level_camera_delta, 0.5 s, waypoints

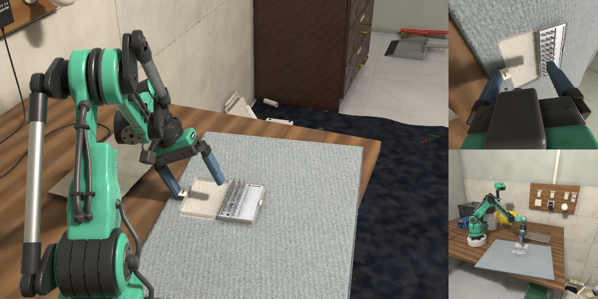R -68 572 797, 41 91 -11, 88 -42 -22, 76. Camera 619, -2 54 84, 100 4 0

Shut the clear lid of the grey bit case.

R511463497502500507500
